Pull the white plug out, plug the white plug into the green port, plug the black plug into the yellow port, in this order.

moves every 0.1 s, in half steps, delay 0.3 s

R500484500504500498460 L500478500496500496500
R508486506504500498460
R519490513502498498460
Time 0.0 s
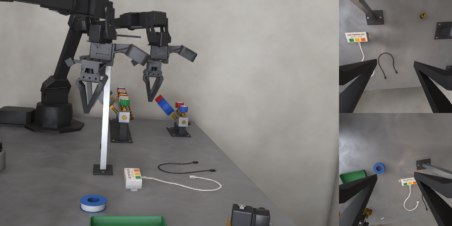C512 R461549460500600499496501600066 L491549516499600501496499600066

R539502522502498496500
R556522529502496496500
R574540536502494496500
R592556543502492494500
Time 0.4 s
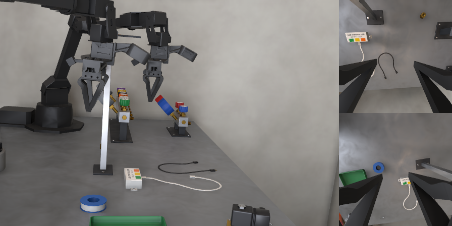C512 R462548461500600499496501600042 L491549516499600501496499600066

R605568548502492494500
R611576550502492492500
R609576550502492492500
R603572550502492494500
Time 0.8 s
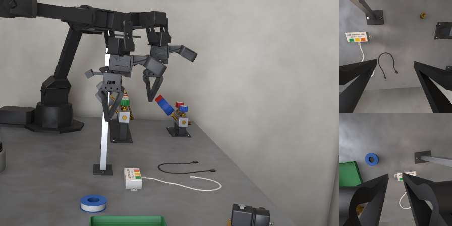C512 R472556466501600499492501600024 L491549516499600501496499600066

R588568545504492494500
R568564538
R542560528
R519552521502498496500
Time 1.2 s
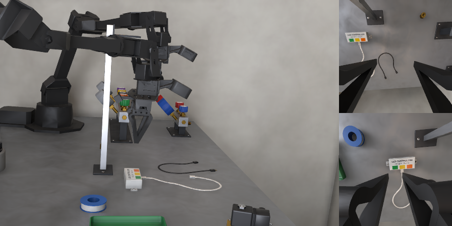C512 R488569473503600499487502599024 L491549516499600501496499600066

R507538514
R502522508
R498512506
hold
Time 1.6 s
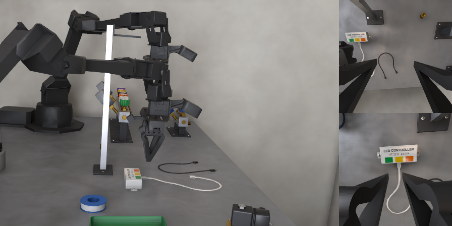C512 R494580477504600499485502599024 L491549516499600501496499600066

hold
hold
hold
R498504506500500498500
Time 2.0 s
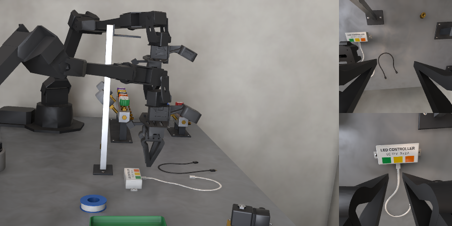C512 R494583477505600499485502599024 L491549516499600501496499600066

R498516508
R495532510
R495540512500500498500
R493540510
R494532508500500498500
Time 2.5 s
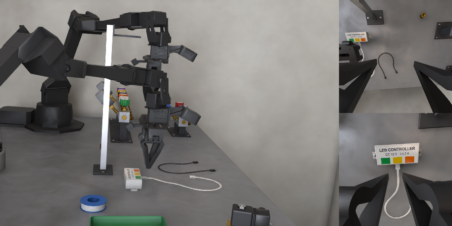C512 R494585478505600499485502599024 L491549516499600501496499600066

R494520506
R496510506
hold
R498498504
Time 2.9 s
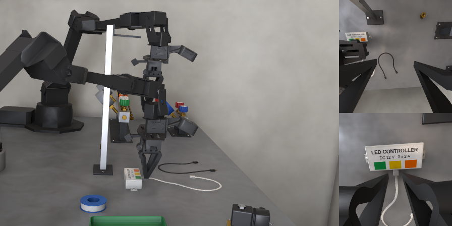C512 R493592479505600498485503599024 L491549516499600501496499600066

hold
hold
hold
hold
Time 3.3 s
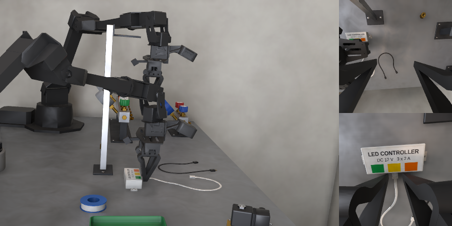C512 R493593479505600498485503599024 L491549516499600501496499600066

R500492504502500498476
hold
hold
hold
hold
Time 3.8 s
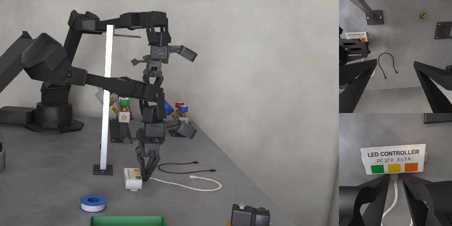C512 R493593479505600498485503599016 L491549516499600501496499600066

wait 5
R506490502
R512488503
R520488503
R528488504
R534490504
R540486502
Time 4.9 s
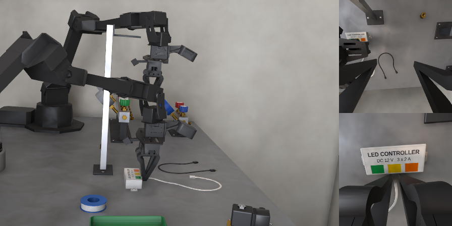C512 R493593479505600498485503599009 L491549516499600501496499600066

R536470496506504494500
R529454492508502492500
R521450485
R519448481
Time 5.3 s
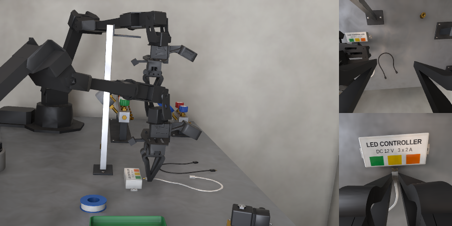C512 R496594479505600498485503599009 L491549516499600501496499600066

R517440485
R513440489
R506440498
R500442504
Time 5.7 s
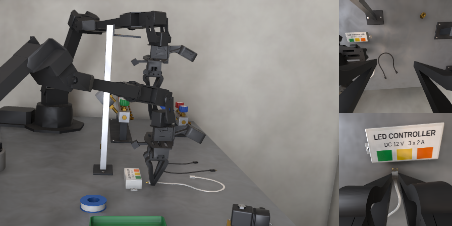C512 R498595476504600497485504599009 L491549516499600501496499600066

R498442508
hold
R499442512
hold
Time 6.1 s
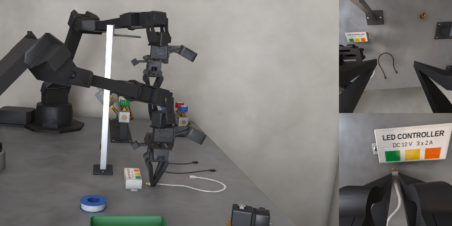C512 R498595474504600497486504599009 L491549516499600501496499600066

hold
hold
R505442510
hold
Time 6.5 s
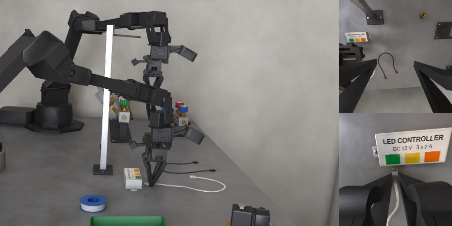C512 R497595474504600497486504599009 L491549516499600501496499600066

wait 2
R505440512
R503438512
R503436512
R501436512510498493500
R501436510
R501438510510498493500
hold
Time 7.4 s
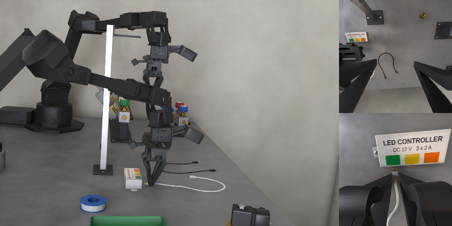C512 R497594474505600497486503599009 L491549516499600501496499600066

hold
hold
R501444512
R499444514
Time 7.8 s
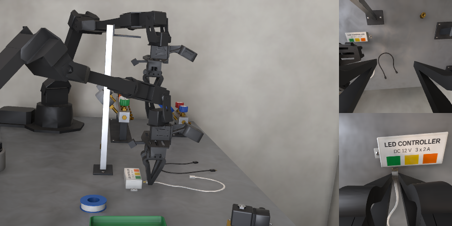C512 R496594474505600497485503599009 L491549516499600501496499600066

R499444514512500493500
R497444512
R497444512
R493444512510498495500
R493444514
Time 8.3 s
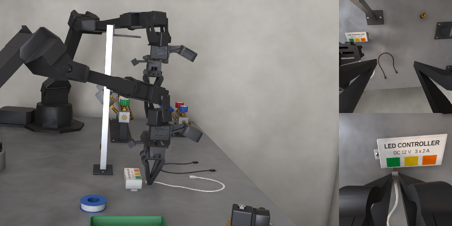C512 R496594474505600498485503599009 L491549516499600501496499600066

R491444514508498496500
R491446514
R491448514
R485450517
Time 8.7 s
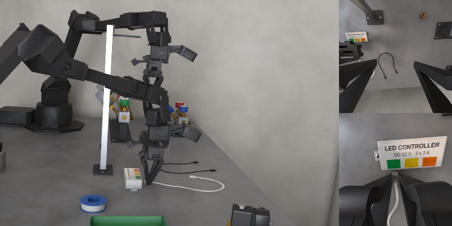C512 R495594473505600498486502599009 L491549516499600501496499600066

R479450521508496498500
R477452521
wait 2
R475452523
R473454524
R464456528508494500500
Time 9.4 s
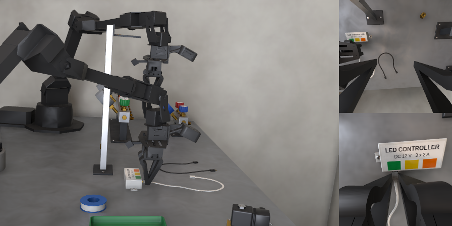C512 R495594473505600498485503599009 L491549516499600501496499600066

R454460531508494502500
R448460533
R442462535508492504500
R442464535
R442466537
hold
